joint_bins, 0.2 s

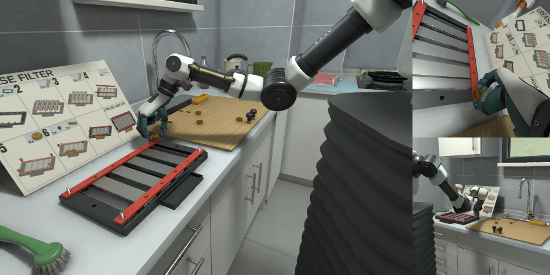R joints 33 22 76 40 -77 -35, 580 -343 46, 0 -1 -100, 86 51 -1, 27, tips 15 26 124, 24 68 125, 6 68 126, -10 40 64, -21 39 59. Torso joints 356. Base. Camera 396 349 359, 2 -90 -43, -100 -1 -2

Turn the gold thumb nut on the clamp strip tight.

153 129 89 149 105 61 71 128 128 128 128 128 128 128 128 128 128 128 129 128 128 128 128 128 128 128
